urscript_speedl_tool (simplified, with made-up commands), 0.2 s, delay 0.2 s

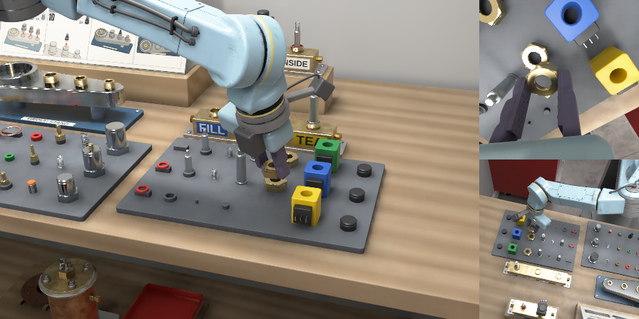R 43 434 754, 23 95 21, 67 0 -74, 30. Camera 496, -1 49 87, 100 3 0

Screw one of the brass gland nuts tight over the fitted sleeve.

speedl(in_tool([0.203, -0.095, -0.025, -0.02, 0.02, -0.04]), a=5)
rq_move(182)
